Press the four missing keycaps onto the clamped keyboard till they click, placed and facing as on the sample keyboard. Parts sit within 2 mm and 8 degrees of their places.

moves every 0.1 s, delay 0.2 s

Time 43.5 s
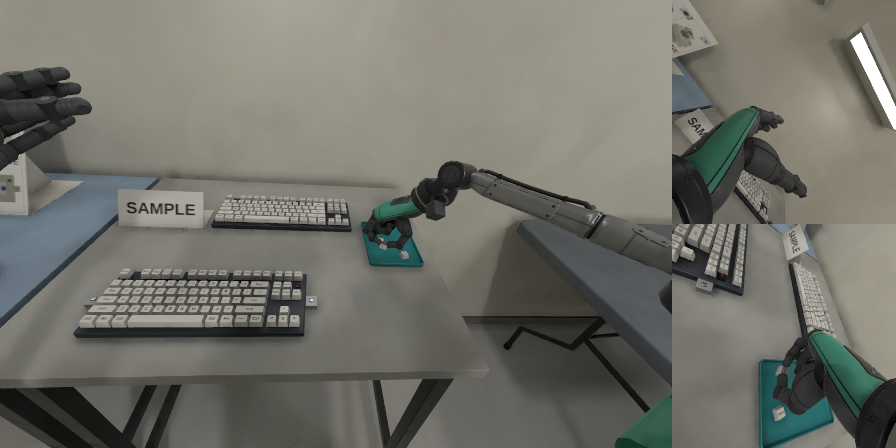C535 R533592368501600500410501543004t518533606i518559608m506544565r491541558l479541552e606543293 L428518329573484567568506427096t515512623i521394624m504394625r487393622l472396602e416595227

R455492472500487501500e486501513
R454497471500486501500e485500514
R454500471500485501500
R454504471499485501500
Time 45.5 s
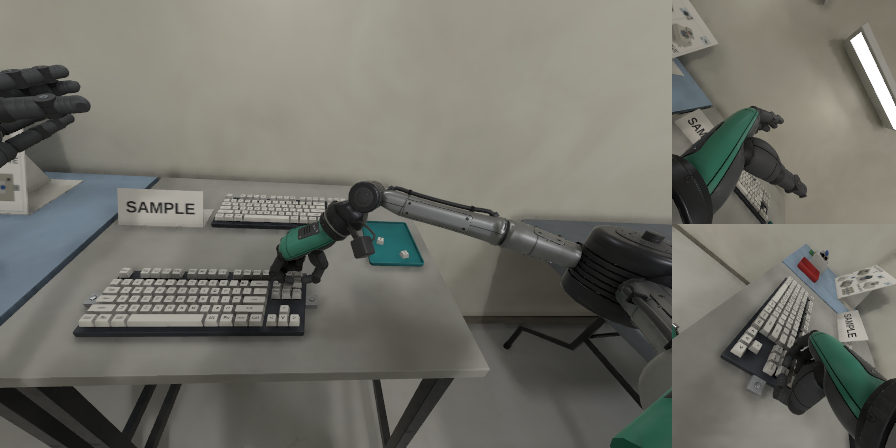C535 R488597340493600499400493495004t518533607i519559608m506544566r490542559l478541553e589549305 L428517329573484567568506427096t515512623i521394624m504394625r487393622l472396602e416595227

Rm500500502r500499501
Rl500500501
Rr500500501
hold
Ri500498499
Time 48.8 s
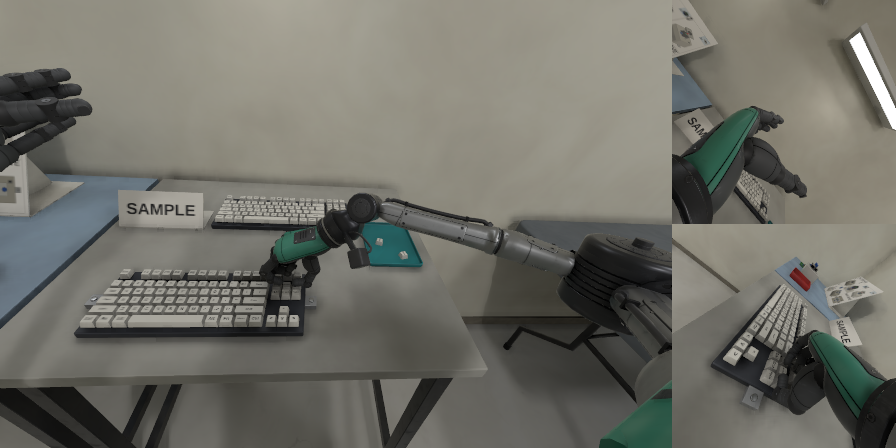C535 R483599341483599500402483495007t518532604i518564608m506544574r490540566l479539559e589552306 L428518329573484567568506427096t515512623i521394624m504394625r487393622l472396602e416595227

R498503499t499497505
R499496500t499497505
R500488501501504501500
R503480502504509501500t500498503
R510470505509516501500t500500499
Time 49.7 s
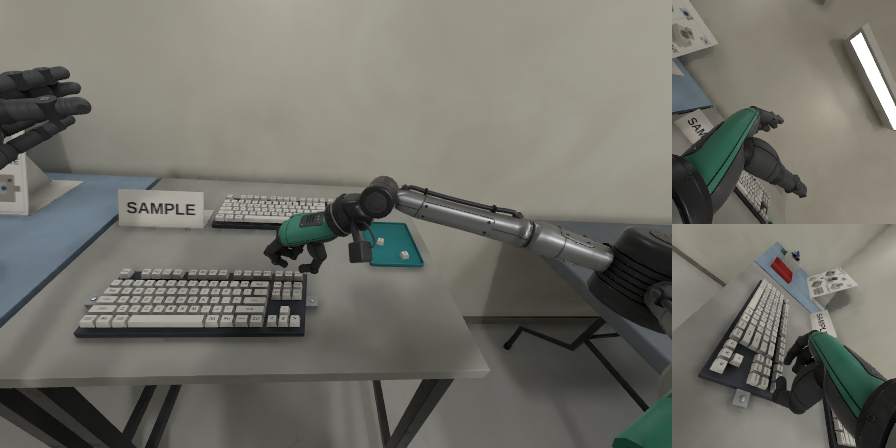C535 R487587343483598513403481514010t517529608i518564608m506544574r490540566l479539559e596546302 L428518329573483567568506427096t515512623i521394624m504394625r487393622l472396602e416595227

R509490506505510503500
R504495503
hold
R500500500
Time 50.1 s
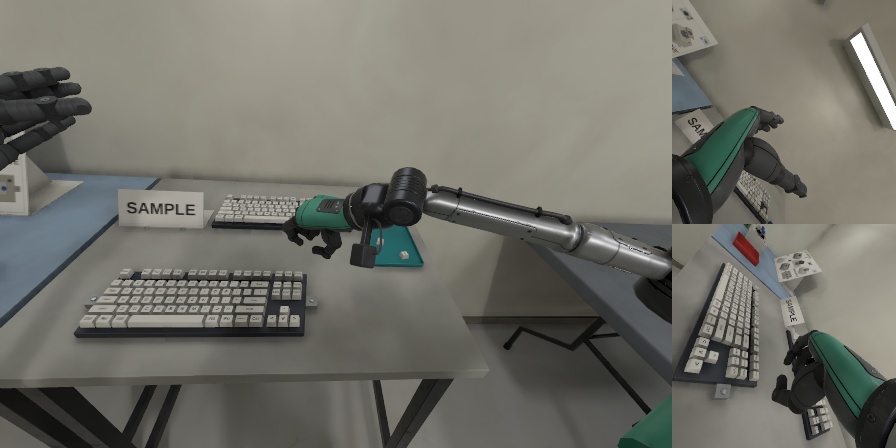C535 R493579347483594529409473533008t518530606i518564608m506544574r490540566l479539559e603543296 L428518329573484567568506427096t515512623i521394624m504394625r487393622l472396602e416595227

hold
hold
hold
hold
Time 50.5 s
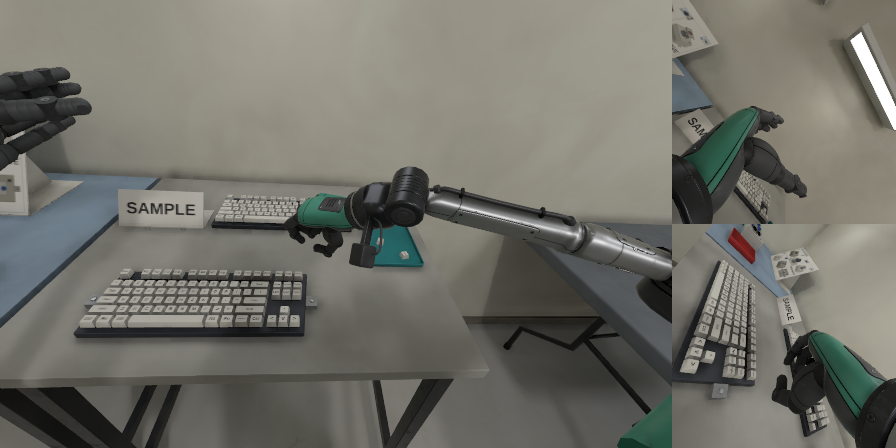C535 R493579347483594529410473533008t518530606i518564608m506544574r490540566l479539559e603543296 L428518329573484567568506427096t515512623i521394624m504394625r487393622l472396602e416595227

hold
hold
hold
hold
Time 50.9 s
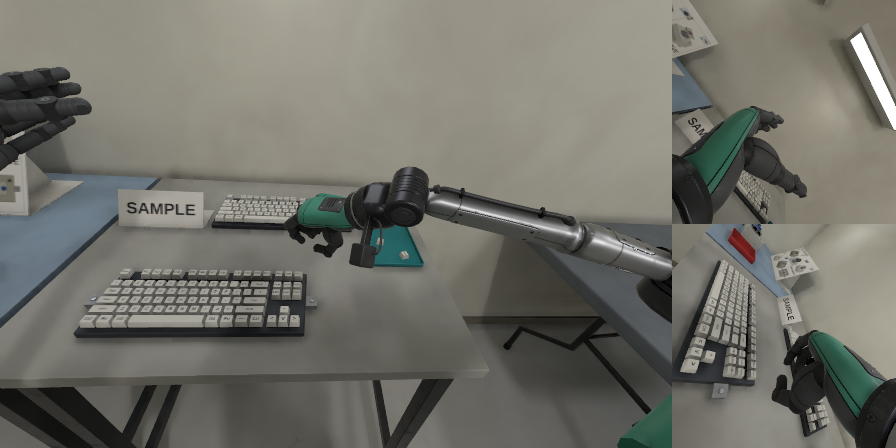C535 R493579347483594529410473533008t518530606i518564608m506544574r490540566l479539559e603543296 L428518329573484567568506427096t515512623i521394624m504394625r487393622l472396602e416595227

done
